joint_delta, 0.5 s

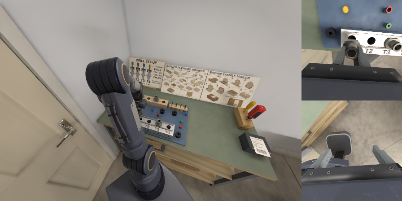R joints 9 4 14 94 -21 85 8, 391 -278 1197, 0 0 -100, 0 -100 0, 110. L joints 31 2 -24 114 -14 48 -12, 229 496 1015, 0 0 -100, 57 -82 0, 32. Torso joints 581. Base. Head 54 45. Camera 20 67 1597, 42 57 -71, 80 -59 0

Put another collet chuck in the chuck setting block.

L505517496507508476492468 B500500500 E499500
